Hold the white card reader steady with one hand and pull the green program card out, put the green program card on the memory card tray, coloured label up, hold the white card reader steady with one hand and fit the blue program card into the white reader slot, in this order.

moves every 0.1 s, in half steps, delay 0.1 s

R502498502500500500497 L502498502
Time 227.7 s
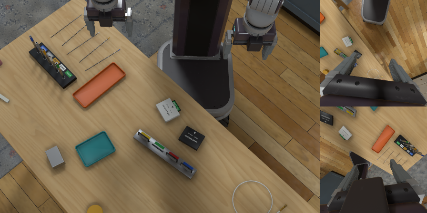C566 R467724406500600500400500502094e487613446 L558718384499600499600501499094e579615432

R509502497500496500500 L498504502500496502500
R516506491498492498481 L493512503497492504496
R530518479496480497500 L485526504497482508500
R545534465493464495475 L475538502496468511494
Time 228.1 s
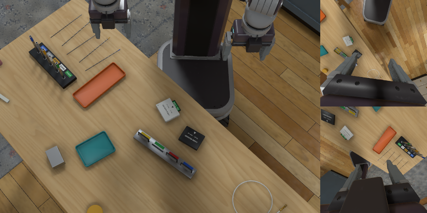C566 R469725405501600500400501498075e487614445 L557720384498600498600502503090e578615432

R559554451489448492500 L467550500495452517500
R569570443487436492477 L462558499496440522494
R573580441484432489500 L459562501498434526500
R575584442482430487483 L457560501499432528495
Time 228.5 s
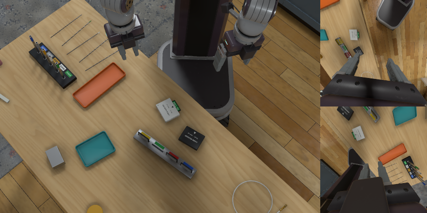C566 R481737394507600495408505460027e488620435 L549731383487599494591515538078e576619428

R572586445482432487500 L461556501499436528500
R572588449482434485491 L465552500501440529495
R569590453483438483500 L467552500503444529500
R565592454481442482500 L465552500505444531494
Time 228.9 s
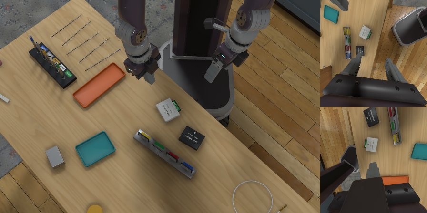C566 R494754384519598492433506426000e490636421 L542742383474596487566528570068e573627423

R557590461481450482500 L464552498506444536500
R548586468482460487500 L462554498509444542496
R537574476487474492500 L460558499511444544500
R525558486491484494500 L458560499514444547500
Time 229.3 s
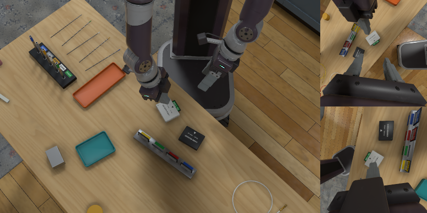C566 R507775375534594491467502406000e492658413 L533755382456587477519534592058e573642426

R514540492 L458560499516446549500
R507524497e501522496 L458562497518448552500e492594486
R502510498498500500500 L460564495518452550500
L463566494519458546497
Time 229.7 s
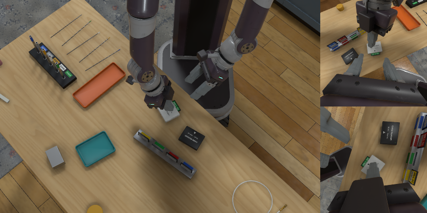C566 R509783373536593490472500404000e493668411 L524769382439573468474519595058e573662427

L468558495516468537497
L476550496510480526500
L484534497506488515500
L492518501
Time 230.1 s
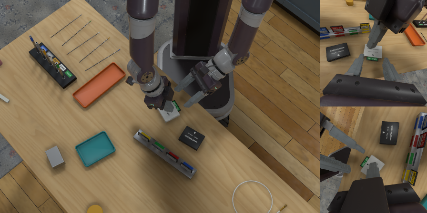C566 R509783373536593490472500404000e493668411 L518781380431561463453501588055e570679423

L496508501
hold
hold
hold
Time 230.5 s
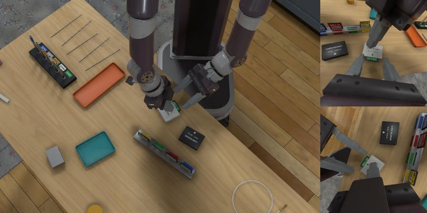C566 R509783373536593490472500404000e493668411 L517783380430561462452500588055e569683423

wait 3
R502496502 L502496502
R504496503 L504496503
hold
R502498502
hold
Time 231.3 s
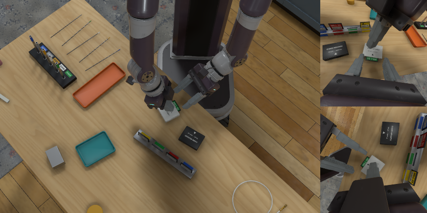C566 R510782373536593490472500404000e493668411 L517783380430561462452500588055e569683423

hold
R502504502
R501514504
R503526505
R505532505
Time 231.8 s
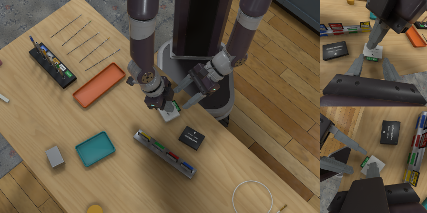C566 R509784373536593490472500404000e493669411 L517783380430561462452500588055e569683423

R506530503
R504524503
hold
R503520505
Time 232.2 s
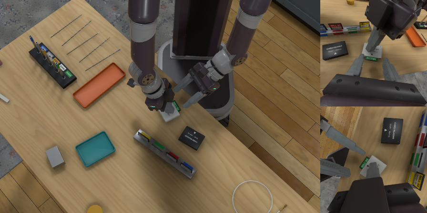C566 R510787373536593489472499404000e493673410 L517782381430560462452500588055e569683423

R503518505 L499500496
hold
hold
hold
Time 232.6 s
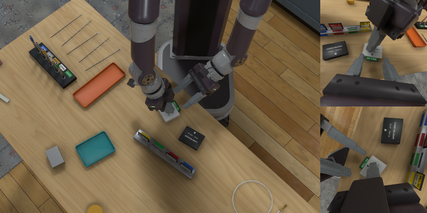C566 R510787373536593489472500404000e493673410 L517782380430560462452500588055e569683423

hold
L497504495
R503516505 L493508493500500502497
R503514505 L490514490
L488518488
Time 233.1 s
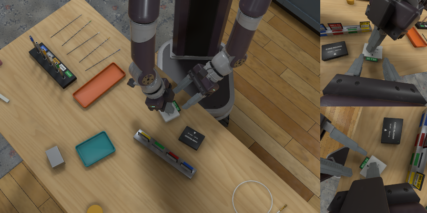C566 R510787373536593489472500404000e493673410 L517783380430560462452500588052e569684423

L490520490
L491516490
L495512495
L496506497
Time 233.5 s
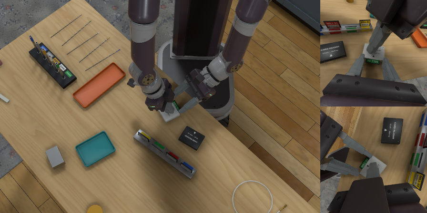C566 R510787373536593489472500404000e493672410 L514787377430560462452500588052e568689422

hold
L500500500
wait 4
L498500500
hold
hold
hold
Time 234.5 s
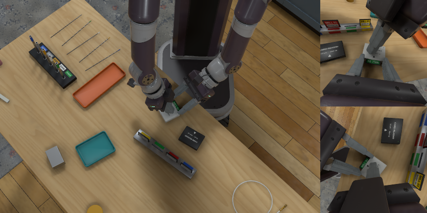C566 R510787373536593489472500404000e493673410 L514788377430560461452500588053e567690421

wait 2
L498500498500500500478
hold
L498502500
hold
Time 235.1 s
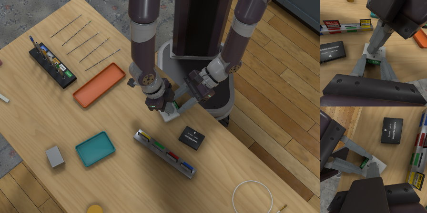C566 R510787373536593489472500404000e493672410 L514788377430560461452500587042e567690422

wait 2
L500502500
L502502502
L507502505
L515502509
L524502514
L531500520
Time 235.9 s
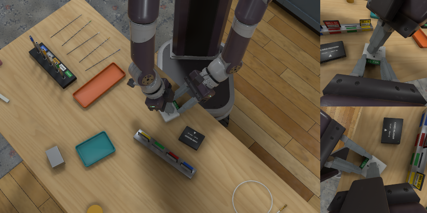C566 R510787373536593489472500404000e493672410 L514788377429559461452500588042e568690422

L535498520
R502512502 L528496517
L522490512
R503514505 L517484509
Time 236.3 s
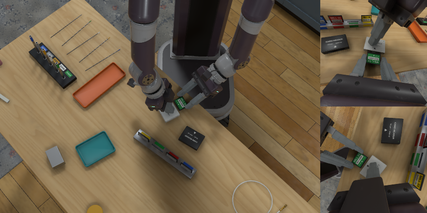C566 R510787373536593489472500404000e493673410 L521788381430560461452500588042e571688422

L511484506
L506488503
L502492500
hold
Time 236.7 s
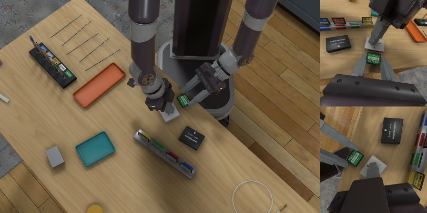C566 R510787373536593489472500404000e493673410 L523785382430560461452500588042e572685423

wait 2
R503510505 L500498498
R503504505500500500510 L500494498
R503494505500496500506 L500490500
R505484507500490502512 L500486502
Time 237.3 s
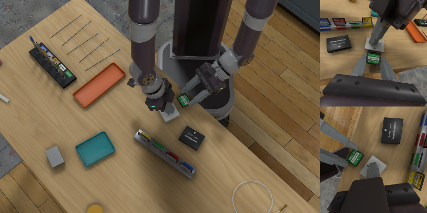C566 R510787373536593489472500404000e493672410 L523784382430560461452500588042e573684423

R507476507499480508500 L499484504
R510474510498468512515 L502484502
R514482513499456516500 L502490502
R515490517499446518515 L502492500
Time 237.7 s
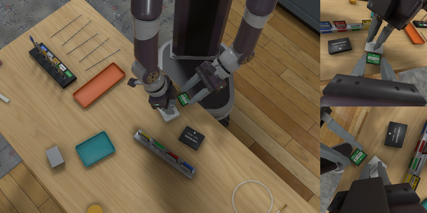C566 R511784375533594493485498401027e495668410 L523782382430560461452500588042e573681423

R515494517499440520500
R515494517499440520511
R514494515499448518500
R512494512500458514503
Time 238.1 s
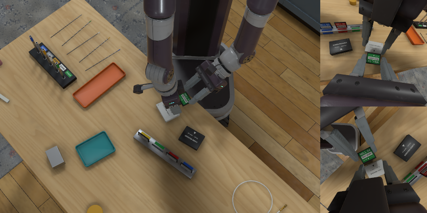C566 R514782378520598503526498404053e502665409 L523781382430560461452500588042e573680423

R509496510500470510500
R505498505499482506500 L500500502
hold
hold
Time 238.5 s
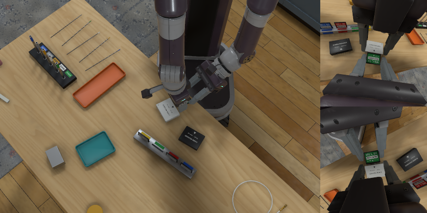C566 R516781379511599507548500412056e507663408 L523781382430560461452500588042e573680423

hold
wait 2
L501498504
hold
hold
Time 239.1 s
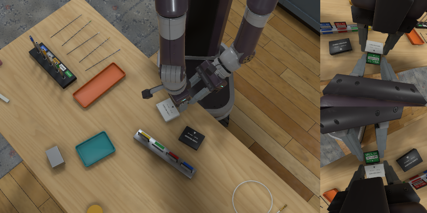C566 R516781379511599506549500413056e507663408 L523781382430560461452500588042e573680423

hold
R502500502
R501504504500500502495
R505508505
R507510505500500502494
R507510505
